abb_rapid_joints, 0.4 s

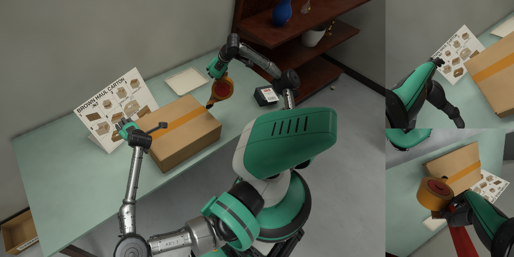R joints 115 53 -67 95 88 -108 -63, 518 -288 382, 44 -58 -69, 4 78 -62, 0, tips 35 45 120, 23 59 125, 3 51 124, -12 49 119, -27 52 108. L joints 118 66 -87 114 76 -67 44, 549 202 304, 18 -9 -98, -97 17 -19, 96, tips 15 36 106, 21 -130 107, 4 -130 108, -13 -131 104, -31 -125 84. Torso joints 216. Base. Camera -2 435 1104, 41 -43 -80, -72 -70 1
T_ROB_R: MoveAbsJ [115.4,52.7,-67.4,94.9,88.3,-107.8,-62.8], vmax, fine, tool0;
T_ROB_R: g_MoveTo 0.0;
T_ROB_R: Set_thumb [35.0,45.1,119.6];
T_ROB_R: Set_index [23.3,58.8,125.4];
T_ROB_R: Set_middle [2.8,50.5,124.1];
T_ROB_R: Set_ring [-12.2,49.4,119.3];
T_ROB_R: Set_little [-26.9,51.7,108.2];
T_ROB_L: MoveAbsJ [117.8,65.9,-86.7,114.2,76.0,-66.6,43.7], vmax, fine, tool0;
T_ROB_L: g_MoveTo 96.0;
T_ROB_L: Set_thumb [15.1,35.9,105.9];
T_ROB_L: Set_index [21.0,-129.6,107.1];
T_ROB_L: Set_middle [3.9,-130.4,108.3];
T_ROB_L: Set_ring [-12.5,-130.9,104.4];
T_ROB_L: Set_little [-30.6,-124.8,83.7];
Set_torso [215.9];
Set_base [0.0,0.0,0.0];

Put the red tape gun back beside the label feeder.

T_ROB_R: MoveAbsJ [115.5,52.4,-67.4,94.5,88.5,-108.0,-62.7], vmax, fine, tool0;
T_ROB_R: g_MoveTo 0.4;
T_ROB_R: Set_thumb [20.9,68.6,106.9];
T_ROB_R: Set_index [20.3,38.5,116.3];
T_ROB_R: Set_middle [4.3,42.8,120.0];
T_ROB_R: Set_ring [-12.2,49.2,119.2];
T_ROB_R: Set_little [-26.8,51.6,108.2];
T_ROB_L: MoveAbsJ [117.7,66.0,-86.7,114.1,76.1,-66.5,43.6], vmax, fine, tool0;
T_ROB_L: Set_thumb [15.2,35.9,105.9];
T_ROB_L: Set_index [21.2,-129.8,107.1];
T_ROB_L: Set_middle [3.9,-130.5,108.3];
T_ROB_L: Set_ring [-12.5,-130.4,104.8];
T_ROB_L: Set_little [-30.3,-125.0,83.7];
Set_base [3.0,-116.0,3.7];
